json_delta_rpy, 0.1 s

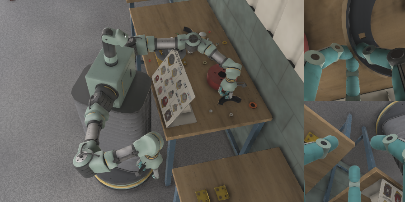R 380 -451 271, 0 0 -100, -64 77 0, 50, tips 0 -33 147, 29 16 147, -28 17 147. L 651 234 75, 0 0 -100, 61 -79 0, 1, tips 0 11 145, 5 -6 144, -4 -6 143. Base. Camera 547 -989 1518, -18 58 -80, 96 29 0

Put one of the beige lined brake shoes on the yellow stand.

{"left": {"position": {"x": -3.4, "y": 0.2, "z": 10.8}, "rotation": {"roll": 0.1, "pitch": -0.2, "yaw": 4.4}, "grip": 0.34}}
